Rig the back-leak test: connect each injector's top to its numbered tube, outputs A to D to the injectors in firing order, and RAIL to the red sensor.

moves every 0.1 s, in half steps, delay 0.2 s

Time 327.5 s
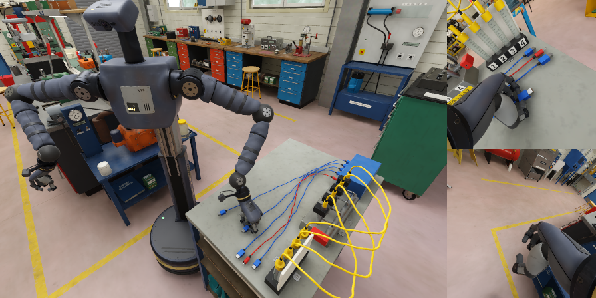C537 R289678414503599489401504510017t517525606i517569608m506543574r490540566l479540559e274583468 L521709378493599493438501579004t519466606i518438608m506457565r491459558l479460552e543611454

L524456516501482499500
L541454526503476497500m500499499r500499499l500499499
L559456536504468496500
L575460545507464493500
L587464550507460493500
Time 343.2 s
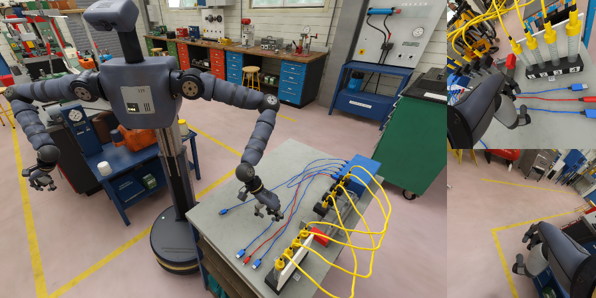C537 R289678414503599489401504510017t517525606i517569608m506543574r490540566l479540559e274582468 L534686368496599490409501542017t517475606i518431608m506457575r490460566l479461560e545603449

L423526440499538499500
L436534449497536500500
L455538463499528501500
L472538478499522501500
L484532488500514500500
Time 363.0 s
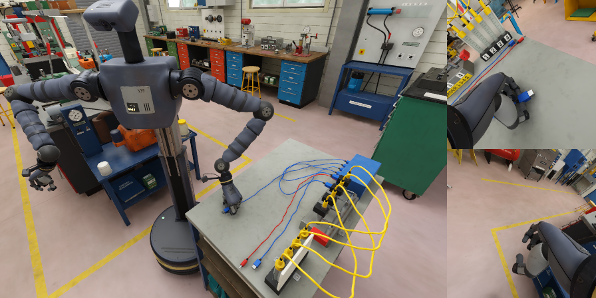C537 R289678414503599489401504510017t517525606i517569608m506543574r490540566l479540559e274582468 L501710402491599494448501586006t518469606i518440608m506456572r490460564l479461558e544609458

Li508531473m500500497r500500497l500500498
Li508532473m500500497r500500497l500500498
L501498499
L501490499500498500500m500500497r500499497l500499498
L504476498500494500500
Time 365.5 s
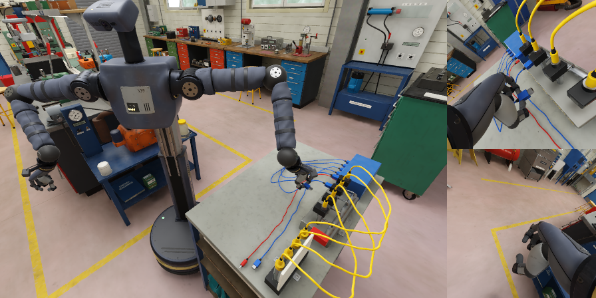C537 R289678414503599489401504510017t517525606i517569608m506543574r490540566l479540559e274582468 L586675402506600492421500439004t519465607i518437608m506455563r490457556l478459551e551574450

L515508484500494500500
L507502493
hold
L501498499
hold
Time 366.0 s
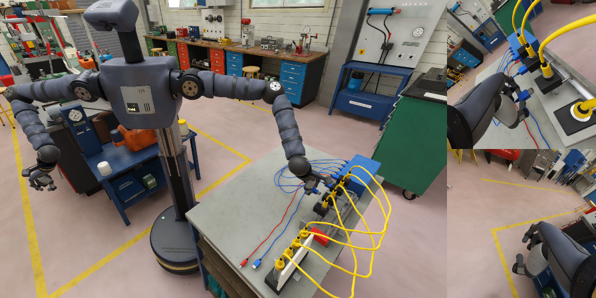C537 R289678414503599489401504510017t517525606i517569608m506543574r490540566l479540559e274582468 L590677399506600493426500433004t519465607i518437608m506455563r490457556l478459551e550584450

hold
hold
hold
L500500497t503471476i508533471
L501500493
L506498490
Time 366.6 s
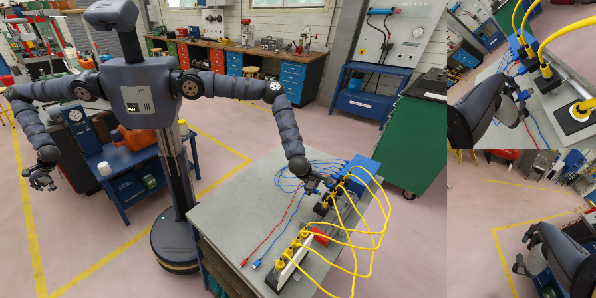C537 R289678414503599489401504510017t517525606i517569608m506543574r490540566l479540559e274582468 L590677398507600493425500433004t519465607i518437608m506455563r490457556l478459551e550585450

L508500488500500497500
L508500488
L509500490
L508500491
L507498493
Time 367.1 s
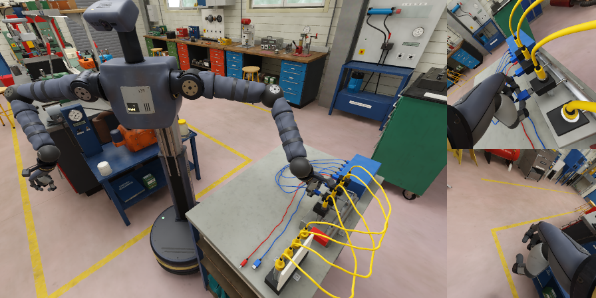C537 R289678414503599489401504510017t517525606i517569608m506543574r490540566l479540559e274582468 L592677395508599492425501433004t519465606i518437608m506455563r490457556l478459551e549589449

hold
hold
hold
Lt503472477i508534471m499504508
hold
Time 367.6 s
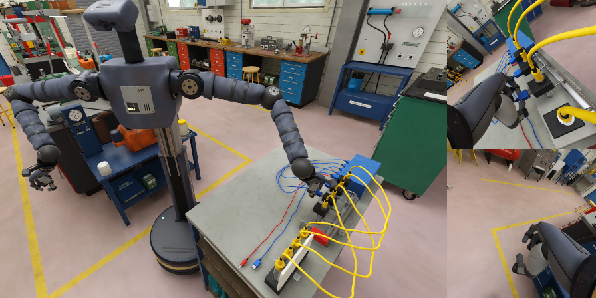C537 R289678414503599489401504510017t517525606i517569608m506543574r490540566l479540559e274582468 L593677395508599493426501433004t518465606i518437608m506455563r490457556l478459551e549590448

Lm500503508
Lm500504507
Lm500504507
Lm500504507
L500500494499500501500m500503507
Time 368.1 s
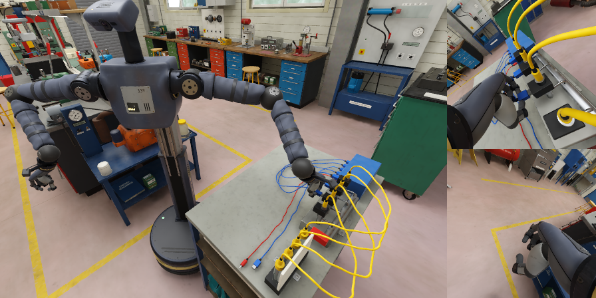C537 R289678414503599489401504510017t517525606i517569608m506543574r490540566l479540559e274582468 L593677395508599493426501433001t517465606i518436608m506462575r490457556l478459551e549590448

hold
hold
L502498494500496500500
L504498493500490500500
L506498490500488500500
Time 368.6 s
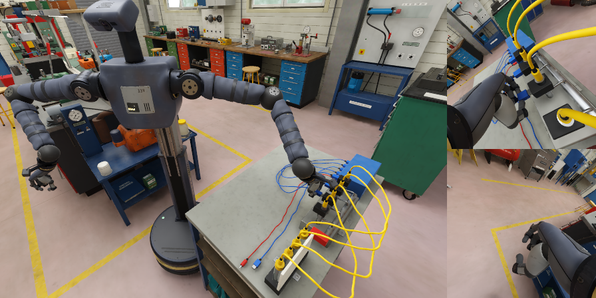C537 R289678414503599489401504510017t517525606i517569608m506543574r490540566l479540559e274582468 L593677395507599492426500432000t517464606i518436608m506466583r490457556l478459551e549591448

L509498487499488499500
L508498485499492499500m500502506
L506498487499496501500m500501505
Lm500501506
Lm500500506
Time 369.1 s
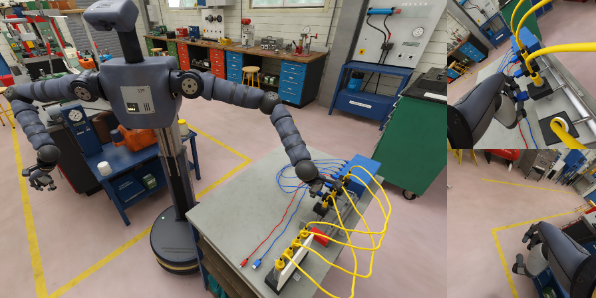C537 R289678414503599489401504510017t517525606i517569608m506543574r490540566l479540559e274582468 L594677394508599493433501426000t514464605i518436608m506466584r490457556l478459551e548595446

Lm500499507
Lm500497506
L506498490
L509498487
L513498482
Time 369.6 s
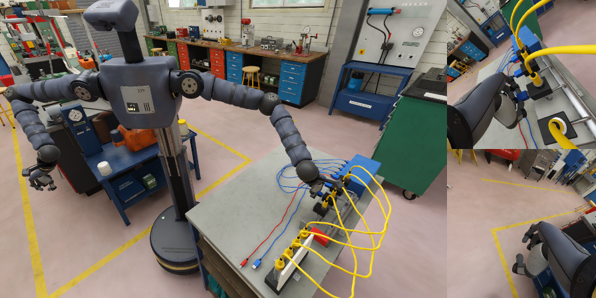C537 R289678414503599489401504510017t517525606i517569608m506543574r490540566l479540559e274582468 L594677394507599493434500425000t515464606i518436609m506469587r490457556l478459551e547596446

L514498478
L517498475499502499500
hold
hold
Lm500498499
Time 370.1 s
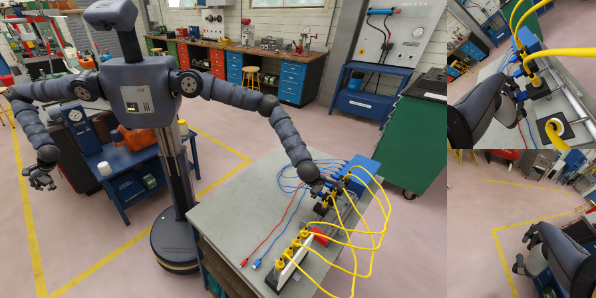C537 R288678415503599488401504510017t517525606i517569608m506543574r490540566l479540559e274582468 L595676393508599494434500425000t515463606i518435609m506468587r490457556l478459551e546598444

Lm500498498
Lm500497498
L514500481
Lm500500502
L505500491500500500500m500502506
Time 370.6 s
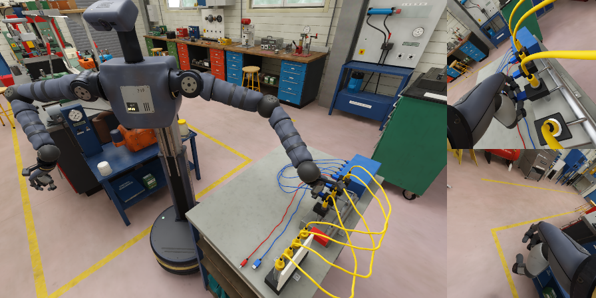C537 R288678415503599489401504510017t517525606i517569608m506543574r490540566l479540559e274582468 L595676392508599493434501425000t514463605i518435609m506466584r490457556l478459551e546598444

L497500503
L495500503
hold
L494500500
R499500499 L496500502
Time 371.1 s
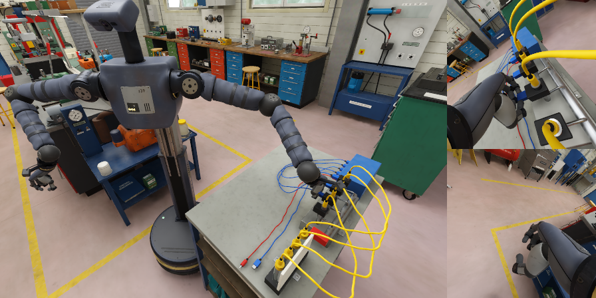C537 R289678414503599489401504510017t517525606i517569608m506543574r490540566l479540559e274583468 L595676393509599494434501425000t515463605i518435609m506468587r490457556l478459551e547596446

Lm500499500
Lt504479484i505530480
Lt501492495i501512495
Lt500501500i500499500m500500501
R497500503 L494500500t500502500i500497500
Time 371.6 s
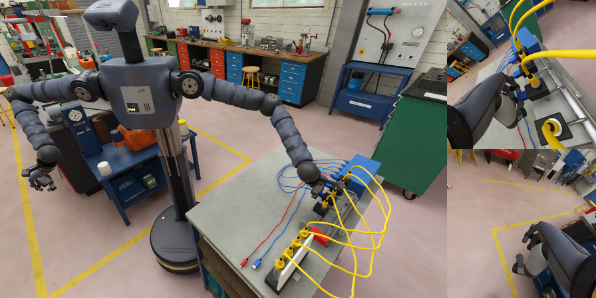C537 R289678414503599489401504510017t517525606i517569608m506543574r490540566l479540559e274583468 L595676393508599494434501425000t515463605i519435609m506468586r490457556l478459551e547596446

Lt500503500i500495500
Lt500504500i500495500
Lt500513501i498490499m500497497r500502504l500500503
Lt501512501i499494499m500493491l500501503
Li499498499m500492490r500502507l501502506
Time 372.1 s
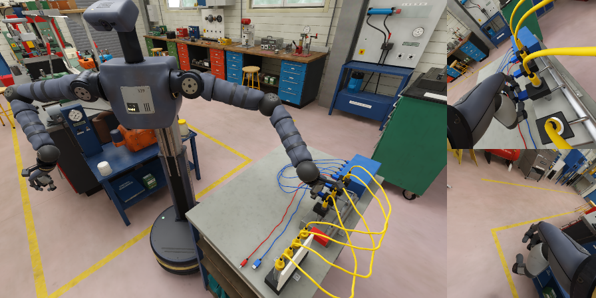C537 R289678414503599489401504510017t517525606i517569608m506543574r490540566l479540559e274582468 L594676393508599494434501425004t515468606i518430609m506468587r490457556l478459551e547596446

Lm500495495r500500504l500501504
L499498501m500496497r500500504l500500503
L497492503500502500500l500500502
L496484504500504500500m501497498r500500502
L489472506500510500500
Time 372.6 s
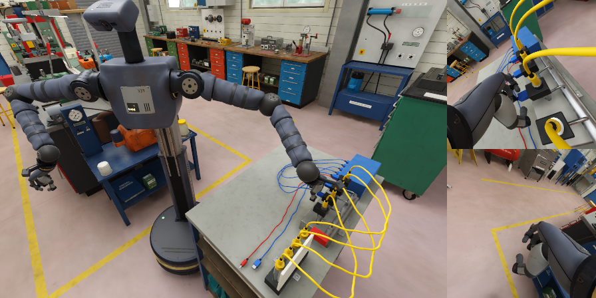C537 R289678414503599489401504510017t517525606i517569608m506543574r490540566l479540559e274582468 L594676393508599494434501425022t516479607i517426608m506458576r490459564l478460557e548595446

L479468506500516500500m500499499r500501501l501500501
L460476497500528500500r500501501
L440492487500540500500
L419510474500550500500l500501501
L409522465501556501500t501500500
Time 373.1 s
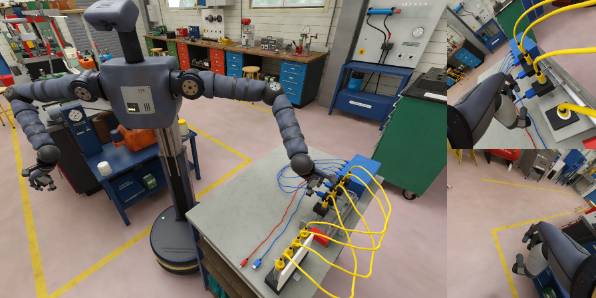C537 R289678414503599489401504510017t517525606i517569608m506543574r490540566l479540559e274582468 L587670393507599492422501438023t516479607i517426608m506456574r490460566l479460559e550581449

L405528459501560501500
L405530459499562501500
L404530461499562501500
L405528459500560500500
L406528452500560500500
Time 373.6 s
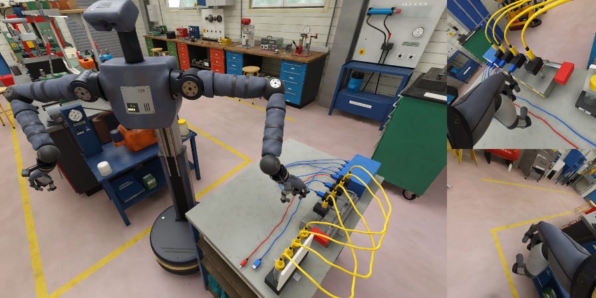C537 R289678414503599489401504510017t517525606i517569608m506543574r490540566l479540559e274582468 L562676383502599490401501488023t517479607i517426608m506456574r490460566l479461560e550584450

L410528447499560501500
L414530443499560501500e488550489
L417530440500560500500
L415528439500562500500
L418530441499560501500
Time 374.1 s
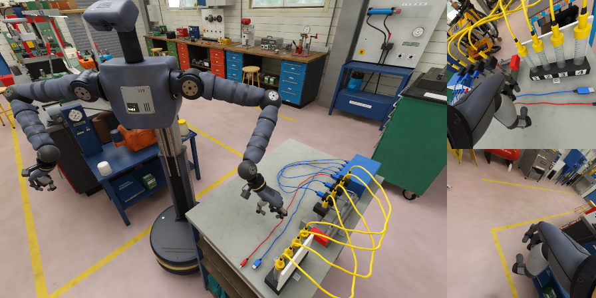C537 R289678414503599489401504510017t517525606i517569608m506543574r490540566l479540559e274582468 L537684370496599491410501543023t517479607i517426608m506456574r490460566l479461560e547598448

L431530442499554501500
L451530444497546500500
L484532446499534501500
L514534451500522500500
L531532456500512500500
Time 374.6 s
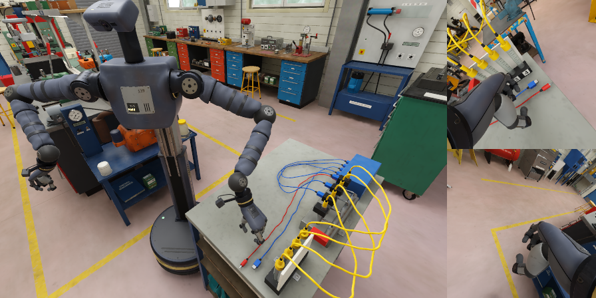C537 R289678414503599489401504510017t517525606i517569608m506543574r490540566l479540559e274582468 L519692354492599493442501581023t517479607i517426608m506456574r490460566l479461560e541611442

L536530462499508501500
L531520471
L519512482499502499500
L508506491
L503502497500500500500
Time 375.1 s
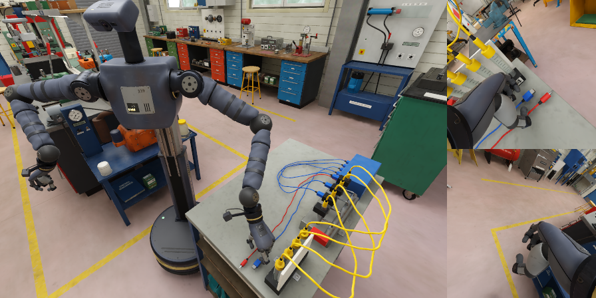C537 R289678414503599489401504510017t517525606i517569608m506543574r490540566l479540559e274582468 L526700343491599494450501587023t517479607i517426608m506456574r490460566l479461560e537615437

L503500500
hold
hold
hold
L500502500500496500500
L500506500500490500500
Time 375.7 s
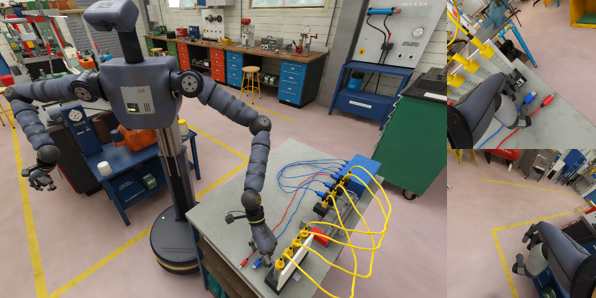C537 R289678414503599489401504510017t517525606i517569608m506543574r490540566l479540559e274582468 L527700343491599494450501587023t517479607i517426608m506456574r490460566l479461560e537615437

L497512500500480500500
L497516500500474500500
L497522500500474500500
L499526499501476499500e478524489
L499528499501484499500e481520488
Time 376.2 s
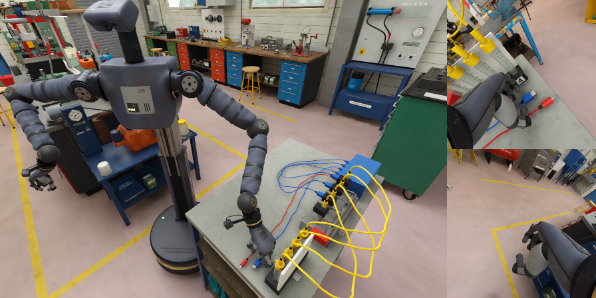C537 R289678414503599489401504510017t517525606i517569608m506543574r490540566l479540559e274582468 L527703343492599493438501578023t517479607i517426608m506456574r490460566l479461560e535619436

L499526499500492500500e485516492
L500520500
L500512500
Li500501500
L500508500
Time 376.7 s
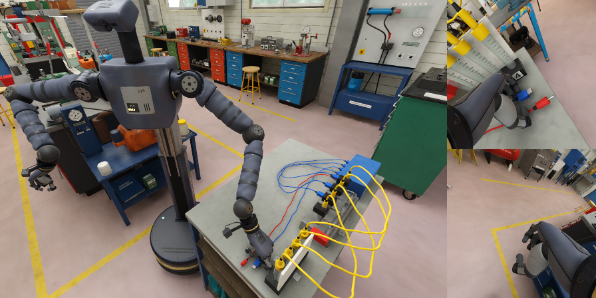C537 R289678414503599489401504510017t517525606i517569608m506543574r490540566l479540559e274582468 L527709342493599492430501571023t517479606i517426608m506456574r490460566l479461560e530624434

hold
Lt500501501
hold
R501500499 Lt500495501i500505500
hold
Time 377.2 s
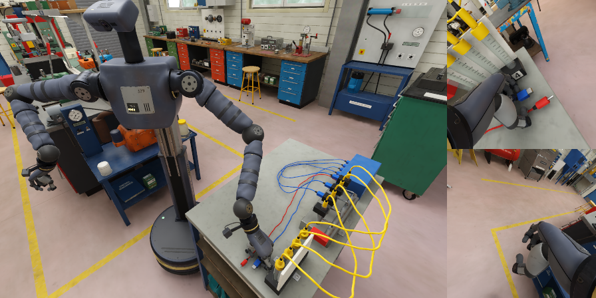C537 R289678414503599489401504510017t517525606i517569608m506543574r490540566l479540559e274582468 L526709343493599492430501571023t517479606i517427608m506456574r490460566l479461560e530624434

Li500505500
Lt500501500i501505500
Li501505500
Lt500502500i501505500
Li501505500
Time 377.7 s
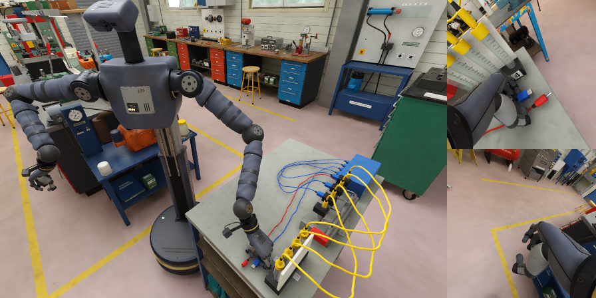C537 R289678414503599489401504510017t517525606i517569608m506543574r490540566l479540559e274582468 L526709343493599492430500571017t517477606i518435608m506456574r490460566l479461560e530625434

Li500505500
Li500505500
Li500506500
Li501506500
Li501506499
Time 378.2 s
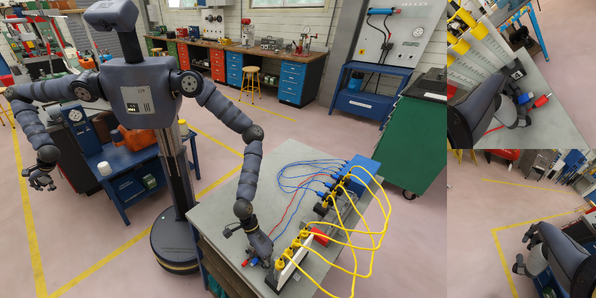C537 R289678414503599489401504510017t517525606i517569608m506543574r490540566l479540559e274582468 L527710342493599492430500571014t517478605i518442608m506456574r490460566l479461560e530625434

Li501506499
Li501505499
Lt501490498i502509494m500500499r500500499l500499499
Lt502476492i504519483m500500497r500500497l501500497
Lt504465483i508527471l501500497
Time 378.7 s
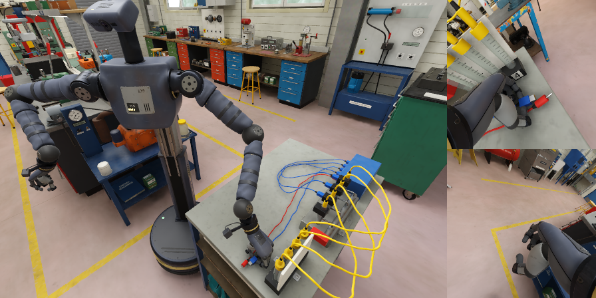C537 R289678414503599489401504510017t517525606i517569608m506543574r490540566l479540559e274582468 L527710342493599492430500571011t517478605i520449608m506456574r490460566l479461560e530625434

Lt504465480i509530468m500500497r500500497l501500497
Lt504466477i509533465m500500497r500500497l501500497
Li510535464m500500497r500500497
Lm500500497r500500497l500500498
hold
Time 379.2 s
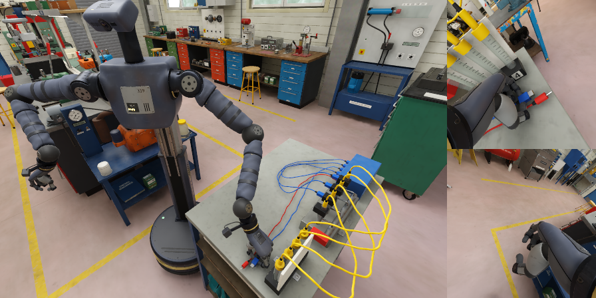C537 R289678414503599489401504510017t517525606i517569608m506543574r490540566l479540559e274582468 L526709343493599492430501571005t519469607i518441610m506456569r490460561l479461555e530624434

Lm500500497r500499497l500499498
hold
L503506500m500500497l500499498
L500500503500498500500
L499492507500496500500m500499498r499499499l500499499
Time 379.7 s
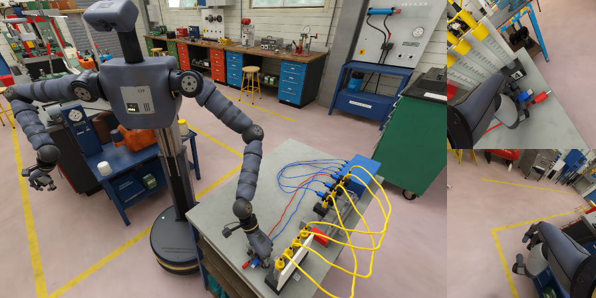C537 R289678414503599489401504510017t517525606i517569608m506543574r490540566l479540559e274582468 L526709343493599492430501571004t519467607i518439610m506456565r491460558l479460552e530625434

L496478510501494501500
L497462516503490503500
L506450527506484505500r500498499l500499499
L519442536508476509500
L537438543512466513500
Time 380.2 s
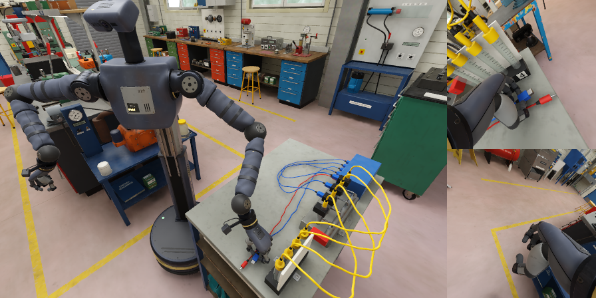C537 R289678414503599489401504510017t517525606i517569608m506543574r490540566l479540559e274582468 L526703346492599493425499566004t519466607i518439610m506455563r490459556l478459551e532623436

L551440548515458516500
L563440556515452516500
L569444564515448513500
L571450568510446506500e531432522
L570458572507444498500
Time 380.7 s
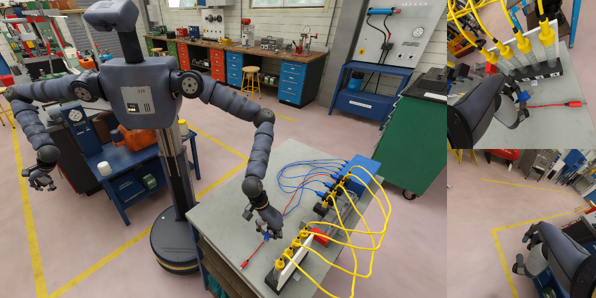C537 R289678414503599489401504510017t517525606i517569608m506543574r490540566l479540559e274582468 L538687359482598499408483534004t519466607i518439610m506455563r490457556l478458550e541610442

L569464577502442491500
L567470578500442484500
L566472577500442482500
L564478570502444483500
R500500500 L561486554500446484500
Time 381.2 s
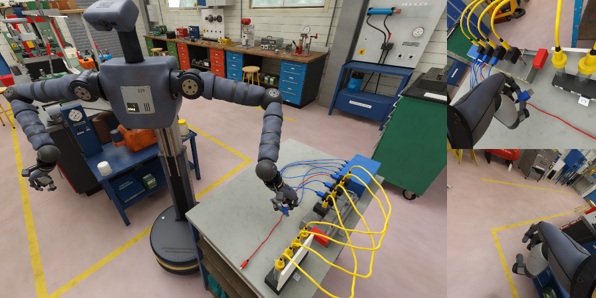C537 R289678414503599489401504510017t517525606i517569608m506543574r490540566l479540559e274582468 L559676381492599493403490476004t519466607i518439610m506455563r490457556l478458550e549589449

L556494536501450487500
L551502518501458490500
L541508502502468494500
L531512490503478497500
L522512484501486499500
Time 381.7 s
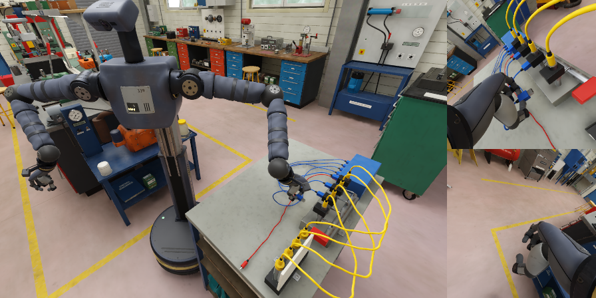C537 R289678414503599489401504510017t517525606i517569608m506543574r490540566l479540559e274582468 L573675389505600492420499440004t519466607i518439610m506455563r490457556l478458550e549588449

L512506487
L507502493499498499500
hold
hold
hold
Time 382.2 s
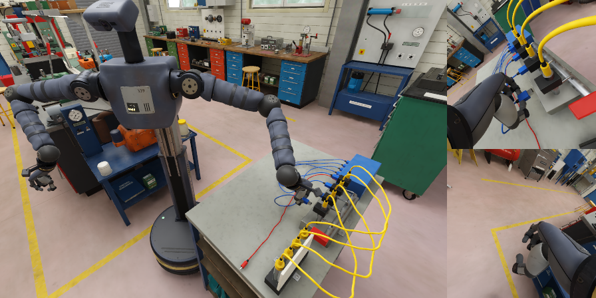C537 R289678414503599489401504510017t517525606i517569608m506543574r490540566l479540559e274582468 L577677386506600493426500433004t519466607i518439610m506455563r490457556l478458550e547598446

L504498496
L506496490499502499500
L509496487
L511498488499502499500
L509500490
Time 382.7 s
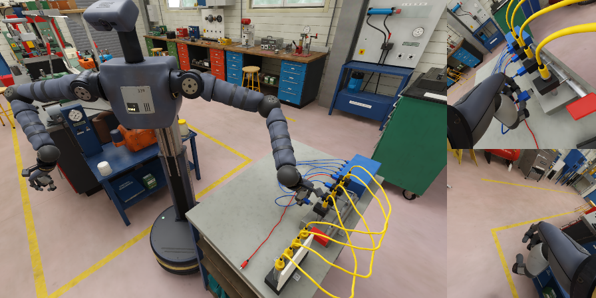C537 R289678414503599489401504510017t517525606i517569608m506543574r490540566l479540559e274582468 L578676385507599492425500434004t519466607i518439610m506455563r490457556l478458550e547598446

L508500491
L508500491
L508500491
hold
hold
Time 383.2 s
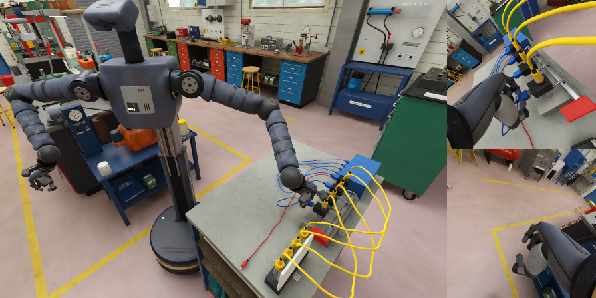C537 R289678414503599489401504510017t517525606i517569608m506543574r490540566l479540559e274582468 L580676382507599492425500434004t519466606i518438610m506455563r490457556l478458550e545601444

hold
Lt503474479i510540464m500503508
hold
Lm500503508
Lm500504507
